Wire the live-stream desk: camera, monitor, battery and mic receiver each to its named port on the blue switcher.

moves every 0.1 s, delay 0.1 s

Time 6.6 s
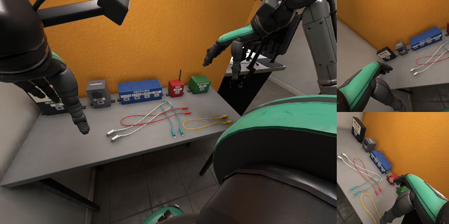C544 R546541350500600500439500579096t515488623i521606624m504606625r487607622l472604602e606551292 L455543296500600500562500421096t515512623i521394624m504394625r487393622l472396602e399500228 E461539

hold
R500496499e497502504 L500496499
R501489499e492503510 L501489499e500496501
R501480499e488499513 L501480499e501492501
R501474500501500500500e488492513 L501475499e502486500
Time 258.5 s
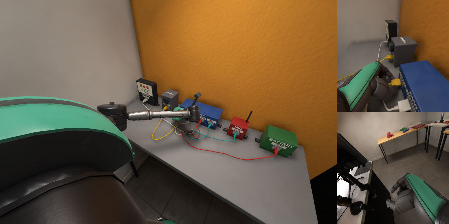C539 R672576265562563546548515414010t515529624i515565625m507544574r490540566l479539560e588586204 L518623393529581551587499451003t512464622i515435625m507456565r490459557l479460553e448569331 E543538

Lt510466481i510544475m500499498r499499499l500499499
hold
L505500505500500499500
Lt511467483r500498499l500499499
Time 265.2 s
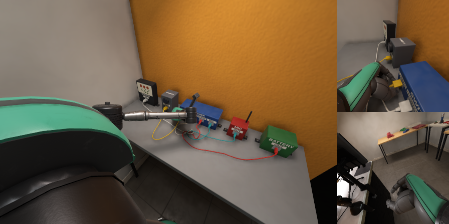C540 R672576264562563546548515414010t515529624i515565625m507544574r490540566l479539560e588586204 L517623393534578552584498446008t515470625i515438626m506456574r490459566l479461559e443568330 E543538

L504499503t506458477i507541474m500500497l501499497e507499502
L506498504500498500500t506460478m500500497r500500497e508499502
L506499504t508461479i508541475m500500497r500500497l501499498e508500502
L504500504t509463480m500500497l500500498
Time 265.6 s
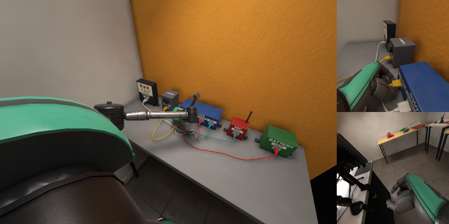C539 R672576264562563546548515414010t515529624i515565625m507544574r490540566l479539560e588586204 L518623394533579552586498449004t512465623i515437626m506456570r490459562l479460556e446568331 E543538

Li510544474m500500497r500500497l500500498
hold
Lm500500497r500499497l500499498
L503500504
L505500505501499500500t511464481m500500497r499499498l500499498
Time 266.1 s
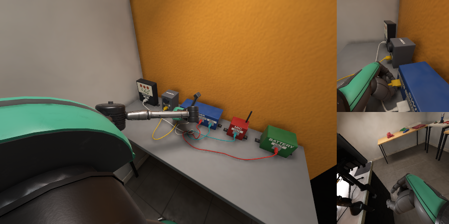C539 R672576264562563546548515414010t515529624i515565625m507544574r490540566l479539560e588586204 L518623394532579552586499449004t512465623i515436626m507456565r491459558l479459553e446568331 E543538

L506500506
L506500506
Lm500499499r500499499
hold
hold
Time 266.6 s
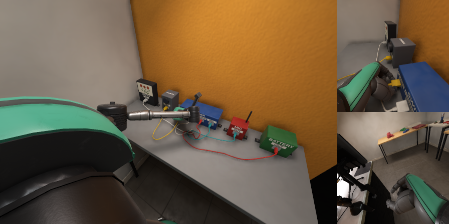C539 R672576265562563546548515414010t515529624i515565625m507544574r490540566l479539560e588586205 L519623394531579553587499450004t511465623i515436626m507455563r490458556l478458551e448569331 E543538

L503500503t506481493i504525491
L501499501t500501500i500501500m500501500r500501500
L499493498i500499500
L496485493t500501500i500499500
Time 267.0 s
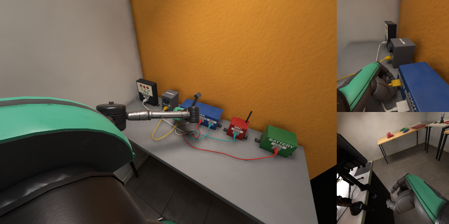C540 R672576264562563546548515414010t515529624i515565625m507544574r490540566l479539560e588586204 L518622393532579553586499450006t511466623i515434626m507455563r490458556l478458551e446568330 E543538

L490480484t500501500i500499500
L484480476t501505500i500497499m500500502r500500501l500501501
L480479473500501500500t502509501i500495500m500501505r500500504l501502503
L479478473500502500500t503508501i500497500m500500506r500499505l500502505
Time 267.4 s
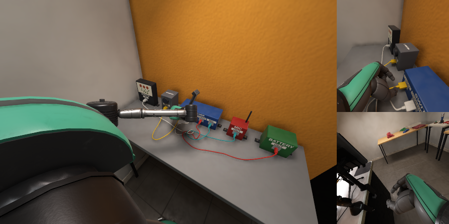C540 R672576264562563546548515414010t515529624i515565625m507544574r490540566l479539560e588586204 L512613385532578553586499449012t512471623i515431625m507456565r490459558l478460552e437564330 E543538

L477475477499505500500m500500506r500501506l500500504
L475471481499509500500m500500506l500500502
L473469482499511500500r500502503l500500502
L473468482500511500500t501501500r500500502
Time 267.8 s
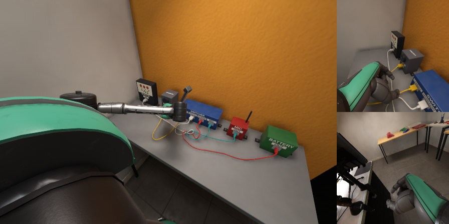C540 R672576264562563546548515414010t515529624i515565625m507544574r490540566l479539560e588586204 L502602376538579549580499440017t514476624i515430626m507457572r490460564l478460557e421551328 E543538

L473468482500511500500m499500502r500500502l500500502
L476471484499511500500
L485482490499507500500m500500501l501500501
L494493496
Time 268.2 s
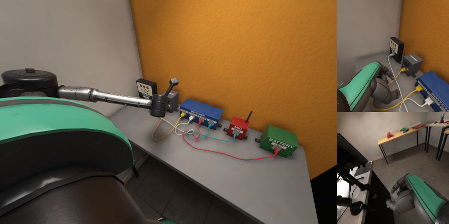C540 R672576264562563546548515414010t515529624i515565625m507544574r490540566l479539560e588586204 L493591369545579543570499429018t515476624i515430626m506457574r490460566l478460559e408532321 E543538

Ll501500501
hold
hold
hold
